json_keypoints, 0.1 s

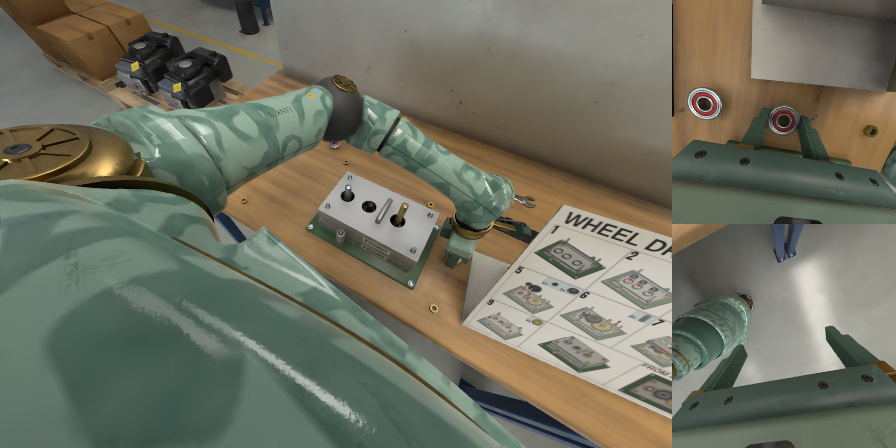R 120 -527 129, 0 -1 -100, 1 -100 1, 110. L 450 -46 25, 3 -21 -98, -99 -13 0, 41. Base. Head 40 60. Camera 106 42 538, 38 32 -87, 64 -77 0
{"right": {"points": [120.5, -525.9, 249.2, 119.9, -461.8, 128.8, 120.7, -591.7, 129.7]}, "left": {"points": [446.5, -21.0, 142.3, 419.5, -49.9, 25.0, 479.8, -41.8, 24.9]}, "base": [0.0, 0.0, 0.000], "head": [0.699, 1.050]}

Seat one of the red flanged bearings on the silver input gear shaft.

{"right": {"points": [120.3, -525.8, 249.3, 119.7, -461.7, 128.9, 120.6, -591.7, 129.8]}, "left": {"points": [444.9, -17.5, 174.8, 423.0, -45.7, 57.5, 473.4, -39.0, 57.5]}, "base": [-0.1, 0.0, 0.000]}
